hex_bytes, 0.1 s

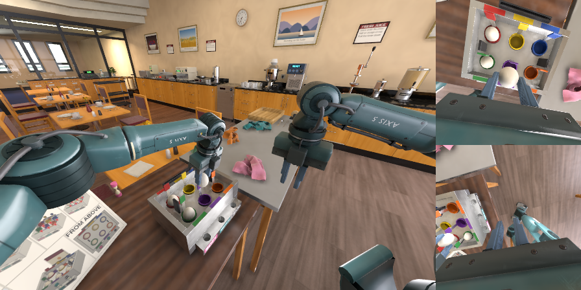R 191 270 287, 0 100 -1, 79 -1 -61, 22. L -53 355 394, -17 98 12, 60 0 80, 41. Base. Camera 584, 0 49 87, 100 0 0

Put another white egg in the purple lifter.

800800800800800800CD07A781C90E7F680381AA5C800800800
